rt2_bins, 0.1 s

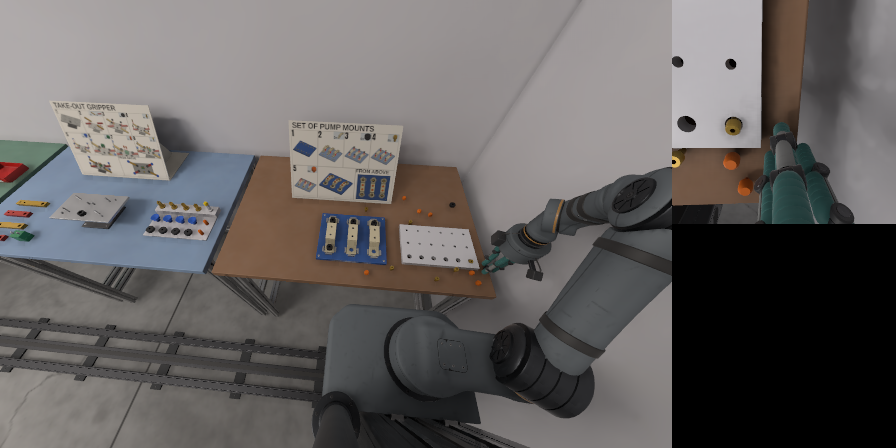R 355 -314 876, 1 0 -100, 71 -71 1, 21. Base. Head 5 56. Camera 11 174 1586, 56 5 -83, 9 -100 0

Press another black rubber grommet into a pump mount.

0 129 139 135 128 128 133 214 128 128 128 128 128
